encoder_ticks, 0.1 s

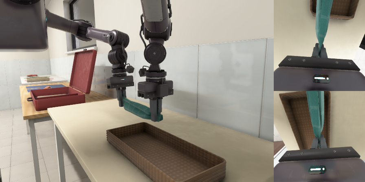R joints 96 55 -123 108 -61 -5 49, 422 -268 108, 0 1 -100, 100 2 0, 6. L joints 78 16 -100 93 -70 -11 76, 420 -19 107, 1 -12 -99, -100 -2 -1, 5. Torso joints 859. Base. Camera 55 -784 302, 49 86 -16, 86 -50 -3
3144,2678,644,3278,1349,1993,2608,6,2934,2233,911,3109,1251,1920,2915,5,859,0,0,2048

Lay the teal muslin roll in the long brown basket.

3135,2786,657,3287,1331,1978,2511,2,2918,2158,922,3081,1256,1903,2962,4,857,0,0,2048
